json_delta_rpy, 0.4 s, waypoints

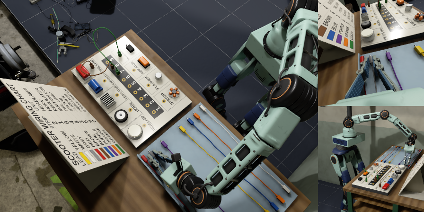R 638 91 31, 18 -74 -65, -97 -23 -1, 13. Base. Camera 729 269 945, -21 -35 -91, -87 50 1

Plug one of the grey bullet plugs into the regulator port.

{"arm": {"position": {"x": -0.7, "y": -50.5, "z": 96.7}, "rotation": {"roll": 18.4, "pitch": -12.7, "yaw": -10.1}, "grip": 0.00}}
